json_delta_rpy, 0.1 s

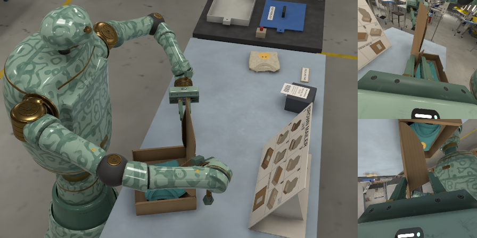R 515 -96 241, -57 59 -57, -70 -71 -4, 56. L 422 136 238, 34 -89 -30, -94 -35 -2, 15. Base. Camera 829 -1092 1366, -25 71 -66, 95 32 -1

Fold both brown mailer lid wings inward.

{"right": {"grip": 0.44}, "left": {"position": {"x": 0.4, "y": -0.1, "z": -0.2}, "rotation": {"roll": 0.1, "pitch": 0.2, "yaw": 0.3}, "grip": 0.12}}
